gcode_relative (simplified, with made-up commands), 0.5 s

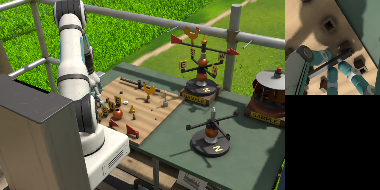R 508 390 47, 0 0 -100, 100 -2 0, 19, tips 0 -17 146, 111 -36 131, 10 14 147, -10 14 147, -109 -35 133. Base. Camera -421 -590 901, 68 49 -54, 56 -83 -5

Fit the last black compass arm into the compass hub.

G91 G1 X0.0 Y0.0 Z0.0 A0.0 B0.0 C0.0 S0.0
M100 (thumb) 0.0 4.6 0.6
M100 (middle) -4.2 -6.3 0.0
M100 (ring) 4.2 -6.3 0.0
